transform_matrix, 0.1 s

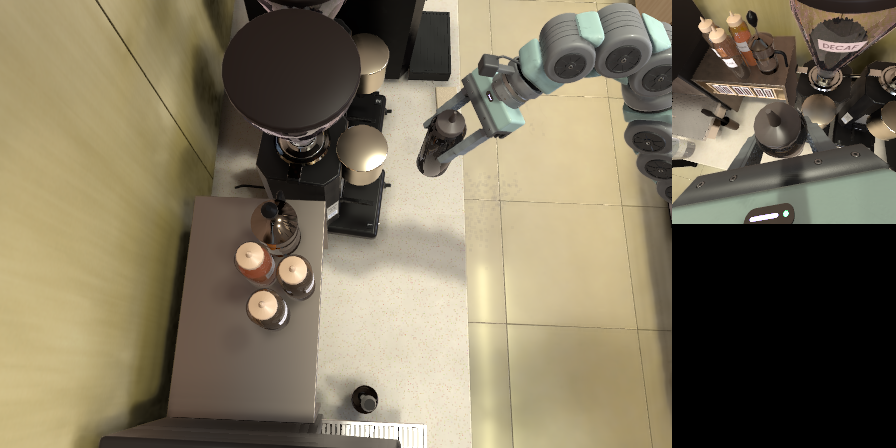R 844 -46 589, 57 22 -79, 35 -94 0, 60. Base. Camera 1015 354 1398, 1 -28 -96, -100 -4 0
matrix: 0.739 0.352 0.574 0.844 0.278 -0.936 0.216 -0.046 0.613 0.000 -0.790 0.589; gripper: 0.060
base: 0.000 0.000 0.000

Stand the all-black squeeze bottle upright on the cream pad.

matrix: 0.741 0.325 0.587 0.852 0.257 -0.946 0.199 -0.081 0.620 0.003 -0.785 0.559; gripper: 0.052
